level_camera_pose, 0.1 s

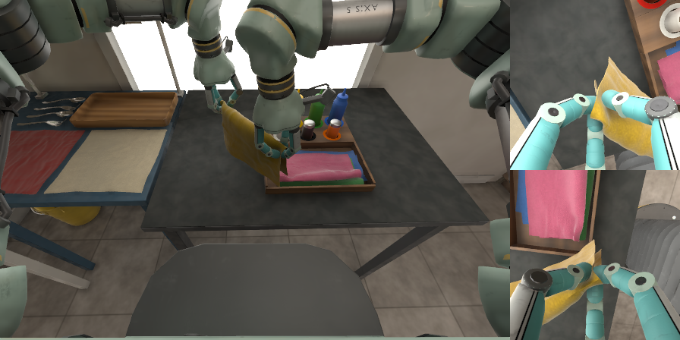R 60 329 325, 16 99 2, -35 8 -93, 2, tips 0 -11 145, 3 2 144, -10 6 144. L -88 330 501, 6 99 14, 98 -8 16, 3, tips 0 17 145, 1 1 143, -9 -5 144. Base. Head 0 50. Camera 511, 0 77 64, 100 0 0
R515582331516599502465508407002t500500500i500500500m500500500 L478582375506599514598492516003t500500500i500500500m500500500 B500500500 E500500

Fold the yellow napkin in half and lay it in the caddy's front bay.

R523582334518598506477510403000t500505498i493496496m506497497 L481582373506599516595490528000t500495498i493502496m507503497
